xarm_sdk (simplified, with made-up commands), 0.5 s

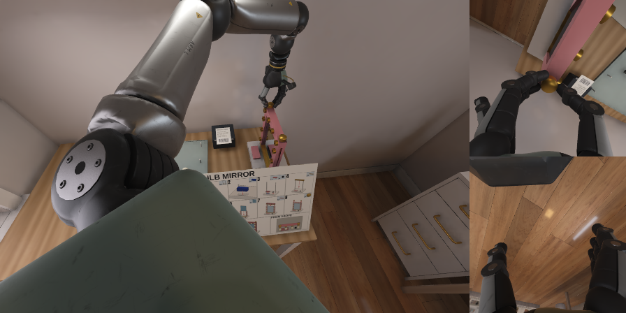R 92 -351 411, 0 -12 -99, 100 4 -1, 126, tips 0 -79 143, 23 77 145, 0 78 144, -23 78 145. L 641 439 1057, 0 0 -100, -99 17 0, 25, tips 0 23 145, 23 -7 146, 0 -20 146, -23 -102 129. Base. Head 49 53. Camera 103 56 1526, 40 45 -80, 75 -66 0
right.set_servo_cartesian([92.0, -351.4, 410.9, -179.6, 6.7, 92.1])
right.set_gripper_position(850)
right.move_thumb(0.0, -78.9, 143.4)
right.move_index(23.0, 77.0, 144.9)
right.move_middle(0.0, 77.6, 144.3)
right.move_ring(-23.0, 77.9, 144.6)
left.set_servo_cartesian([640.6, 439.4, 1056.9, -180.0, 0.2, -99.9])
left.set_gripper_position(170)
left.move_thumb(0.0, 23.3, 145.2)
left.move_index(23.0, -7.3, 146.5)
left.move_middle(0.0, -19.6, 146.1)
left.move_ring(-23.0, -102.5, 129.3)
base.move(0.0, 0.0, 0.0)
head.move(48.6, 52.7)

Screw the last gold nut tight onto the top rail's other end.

right.set_servo_cartesian([92.1, -351.4, 410.9, -179.6, 6.8, 92.1])
right.move_thumb(0.0, -79.5, 142.6)
right.move_index(23.0, 76.9, 145.2)
right.move_middle(0.0, 77.7, 144.3)
left.set_servo_cartesian([645.6, 434.3, 1056.9, -180.1, -0.1, -165.0])
left.set_gripper_position(48)
left.move_thumb(0.0, 11.7, 141.2)
left.move_index(23.0, 0.3, 142.9)
left.move_middle(0.0, -12.1, 144.4)
left.move_ring(-23.0, -89.3, 139.2)
